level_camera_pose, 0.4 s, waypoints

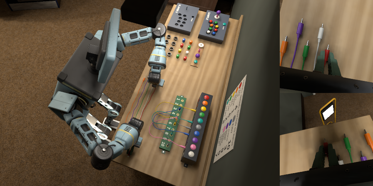R -74 1381 350, -21 79 -58, -94 0 35, 11. L 119 1381 854, 15 92 36, 93 -1 -37, 11. Base. Camera 1396, -1 87 49, 100 1 0
R482845338479579442406500535011 L530845463515592536593499463011 B500500500

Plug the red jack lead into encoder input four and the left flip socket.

R482842339480581445407502536000 L530843462516592535592499460000
